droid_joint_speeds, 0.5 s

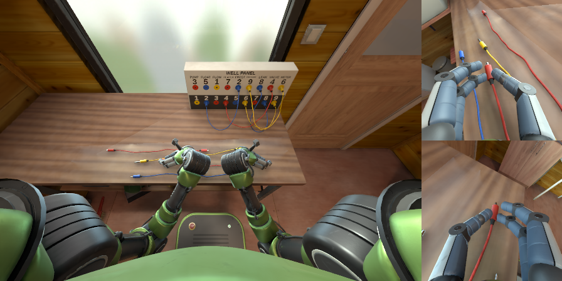R joints -32 -10 138 -44 -100 141, 388 -243 46, 9 -83 -55, -86 -34 38, 9, tips 0 -7 146, 12 24 147, -12 14 147. L joints -37 -7 135 -45 -101 143, 396 207 45, 13 83 -54, 84 -38 -38, 10, tips 0 8 145, 12 -25 147, -12 -14 147. Torso joints 445. Base. Head 0 56. Camera 102 0 638, 56 0 -83, 0 -100 0

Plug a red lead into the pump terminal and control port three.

[0.00, -0.01, 0.03, 0.06, 0.04, -0.10, 1.00, 0.000, 0.000, 0.000, 0.000, 0.000, 0.000, 0.000, 0.000, 0.000, 0.01, -0.01, 0.04, 0.07, 0.04, -0.09, 1.00, 0.000, 0.000, 0.000, 0.000, 0.000, 0.000, 0.000, 0.000, 0.000, 0.000, 0.000, 0.000, 0.000, 0.00, 0.00]
